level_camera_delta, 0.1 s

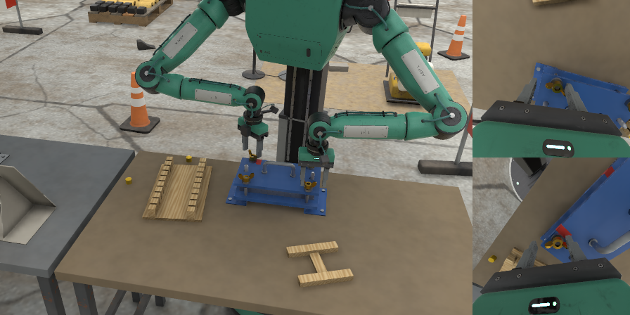R 69 897 1483, 0 100 0, 67 0 -74, 60. L 265 897 1286, 1 100 0, -100 1 10, 60. Base. Camera 1879, 1 53 85, 100 -1 0

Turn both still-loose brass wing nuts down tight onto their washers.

R478501489499500500501 L507501523500500500501 B500500500
